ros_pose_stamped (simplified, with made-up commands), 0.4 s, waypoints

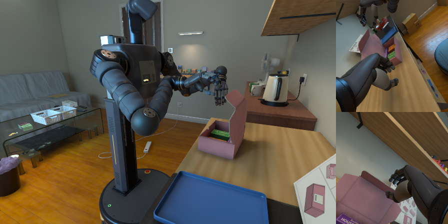R 471 21 1014, 84 10 -53, 52 9 85, 29, tips 15 25 124, 21 68 126, 4 68 125, -13 69 122, -28 71 109. L 417 286 882, 13 -15 -98, -21 96 -17, 28, tips 15 -25 124, 21 -69 125, 4 -68 125, -12 -69 121, -27 -71 109. Base. Camera 683 -730 1154, -50 81 -31, 85 52 -1
right_pose: {position: {x: 0.4713, y: 0.0211, z: 1.0140}, orientation: {x: 0.573, y: 0.661, z: 0.358, w: 0.326}}
right_gripper: {position: 0.0287}
right_thumb: {thumb_x: 0.0146, thumb_y: 0.0248, thumb_z: 0.1240}
right_index: {index_x: 0.0210, index_y: 0.0684, index_z: 0.1255}
right_middle: {middle_x: 0.0038, middle_y: 0.0684, middle_z: 0.1250}
right_ring: {ring_x: -0.0126, ring_y: 0.0689, ring_z: 0.1216}
right_little: {little_x: -0.0278, little_y: 0.0706, little_z: 0.1089}
left_pose: {position: {x: 0.4169, y: 0.2858, z: 0.8822}, orientation: {x: -0.110, y: 0.989, z: -0.081, w: 0.055}}
left_gripper: {position: 0.0279}
left_thumb: {thumb_x: 0.0154, thumb_y: -0.0254, thumb_z: 0.1242}
left_index: {index_x: 0.0215, index_y: -0.0686, index_z: 0.1249}
left_middle: {middle_x: 0.0037, middle_y: -0.0680, middle_z: 0.1251}
left_ring: {ring_x: -0.0124, ring_y: -0.0687, ring_z: 0.1212}
left_little: {little_x: -0.0270, little_y: -0.0708, little_z: 0.1091}
base: {forward: 0.0000, left: 0.0000, turn_left: 0.000}

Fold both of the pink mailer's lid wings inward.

right_pose: {position: {x: 0.4868, y: -0.0079, z: 1.0323}, orientation: {x: 0.438, y: 0.815, z: 0.297, w: 0.235}}
right_thumb: {thumb_x: 0.0146, thumb_y: 0.0245, thumb_z: 0.1244}
right_index: {index_x: 0.0206, index_y: 0.0691, index_z: 0.1252}
right_middle: {middle_x: 0.0039, middle_y: 0.0683, middle_z: 0.1251}
right_ring: {ring_x: -0.0124, ring_y: 0.0696, ring_z: 0.1214}
right_little: {little_x: -0.0278, little_y: 0.0708, little_z: 0.1089}
left_pose: {position: {x: 0.4611, y: 0.2777, z: 0.9162}, orientation: {x: 0.012, y: 0.990, z: -0.084, w: 0.117}}
left_gripper: {position: 0.0280}
left_thumb: {thumb_x: 0.0153, thumb_y: -0.0253, thumb_z: 0.1242}
left_index: {index_x: 0.0214, index_y: -0.0687, index_z: 0.1249}
left_ring: {ring_x: -0.0124, ring_y: -0.0684, ring_z: 0.1211}
left_little: {little_x: -0.0270, little_y: -0.0710, little_z: 0.1091}
